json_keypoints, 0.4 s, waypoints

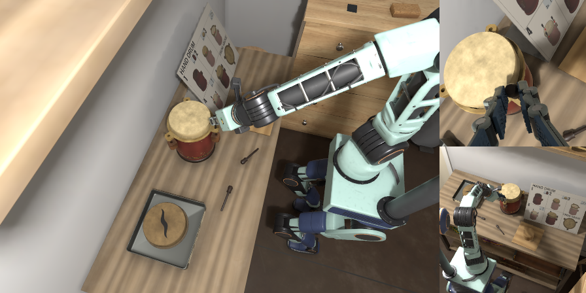R 504 21 250, 50 -34 -80, -67 -73 -11, 17. Base. Camera 344 481 950, 15 -46 -88, -96 -28 -2
{"arm": {"points": [444.3, 61.3, 346.5, 516.4, 34.4, 252.5, 491.3, 7.2, 248.4]}, "base": [0.0, 0.0, 0.000]}

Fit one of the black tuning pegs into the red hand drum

{"arm": {"points": [444.2, 61.1, 335.1, 510.2, 28.1, 239.9, 496.8, 13.5, 237.7]}, "base": [0.0, -0.1, 0.000]}
